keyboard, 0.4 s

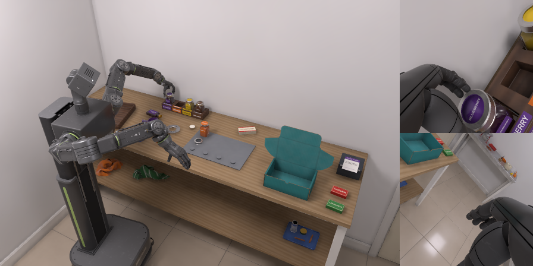R -116 1036 1200, 0 100 0, 94 0 -34, 81, tips 13 -10 103, 18 89 104, 3 90 105, -11 90 102, -24 88 86. L -244 1235 2177, -2 100 1, -76 -1 -65, 60, tips 13 -3 105, 20 -76 105, 5 -76 105, -8 -34 51, -18 -34 46. Base. Camera 1348, -1 59 81, 100 2 0

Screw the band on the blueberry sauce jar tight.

R> d1 L> f1 s1 q36 x2 middle 0 1 0 ring 0 0 2 little 0 0 1
